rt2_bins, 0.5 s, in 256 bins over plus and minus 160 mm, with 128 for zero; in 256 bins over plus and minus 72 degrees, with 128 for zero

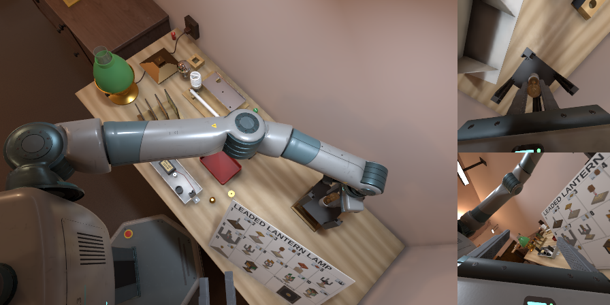R 366 -85 1033, 13 99 5, 51 -3 -86, 128. L 788 70 988, 0 0 -100, 25 97 0, 31. Base. Camera 382 -32 1927, 10 33 -94, 98 -22 3

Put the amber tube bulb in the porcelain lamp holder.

0 128 128 128 128 128 128 0 128 128 128 128 128 127 196 128 128 128
